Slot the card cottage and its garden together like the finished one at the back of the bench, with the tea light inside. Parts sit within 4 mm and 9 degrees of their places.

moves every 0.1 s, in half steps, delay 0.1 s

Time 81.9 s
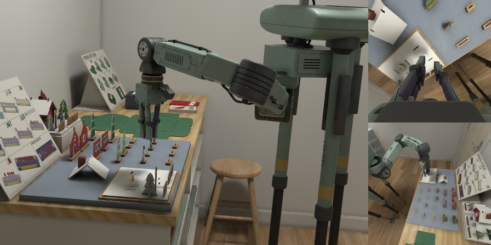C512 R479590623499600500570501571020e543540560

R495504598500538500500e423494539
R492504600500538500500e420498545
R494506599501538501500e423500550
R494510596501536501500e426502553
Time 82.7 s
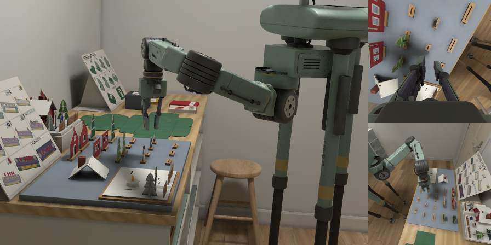C512 R476593665500600500597500523020e510539582

R494546590501534501500e440520570
R495564575500530500500
R497572551500520500500
R498564527501510501500
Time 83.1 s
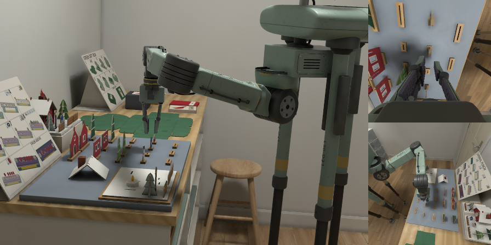C512 R475603684500600499600500498020e498543596

R500546508
R500524500
hold
R500500500
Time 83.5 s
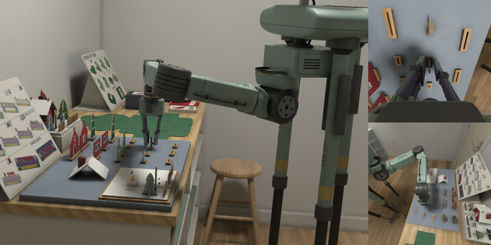C512 R475613687500600500600500494020e494549599

hold
R500500500500500500480
hold
hold
hold
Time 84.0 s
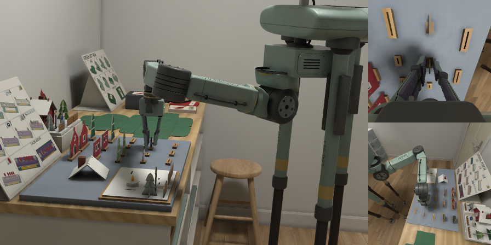C512 R475614687500600500600500494014e494549599

hold
hold
R500496500
R500480500
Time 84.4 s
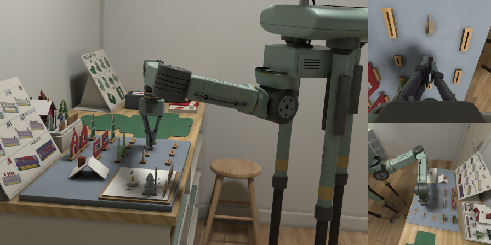C512 R475614687500600500600500494003e494549599

R501464493e509480494
R506462460500500497500e526478466
R511466425e544490434
R512476398501500496500e562498414
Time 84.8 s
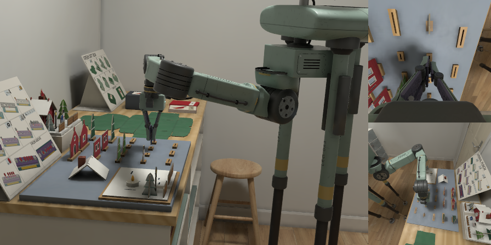C512 R476608684500600500600500494002e497546596

R516486388500500494500e570504411
R516492386e574510419
R518496387497500494500e578512423
R516498388e580512433
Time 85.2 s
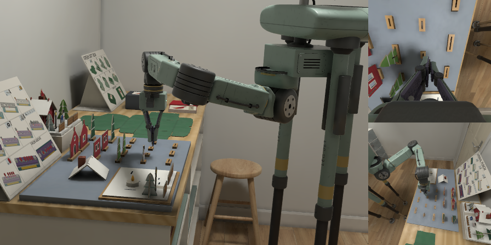C512 R479604661502600501600498494002e511547577

R515500387499500496500e585516436
R515500387500500494500e587518443
R515502387e587518451
R516502386497500494500e588514455
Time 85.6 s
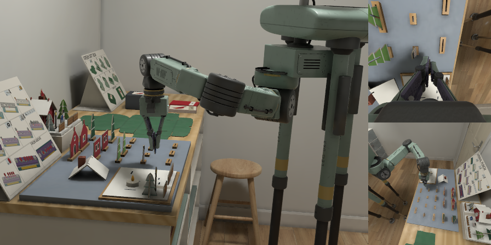C512 R482604638506600501600494494002e529551563

R516502388497500494500e581514465
R515504387e584496474
R514506388499500496500e585478481
R516508391499500496500e572486488
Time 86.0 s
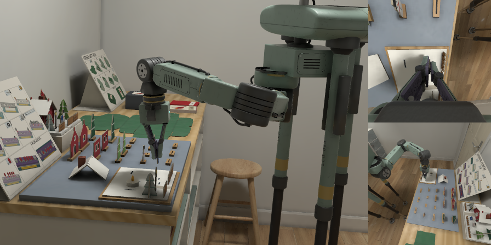C512 R485604614509600500599491494002e548553555

R515512404499500496500e559502489
R509522435
R503528472
R499522493
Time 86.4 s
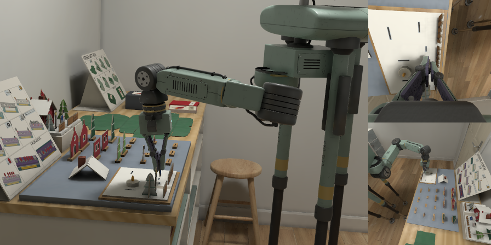C512 R488607594512599500599488494002e561552553

hold
hold
hold
hold
R501508501
